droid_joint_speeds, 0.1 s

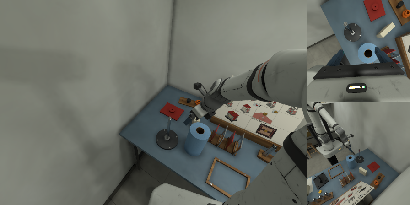R joints -9 4 131 23 34 118, 452 110 314, 19 25 -95, 80 -60 0, 99. Torso joints 595. Base. Camera 2 174 829, 67 21 -71, 30 -95 0

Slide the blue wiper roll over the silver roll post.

[0.84, -0.20, 0.43, 1.34, -0.02, -1.85, 0.00, 0.000, 0.000, 0.000, 0.00]
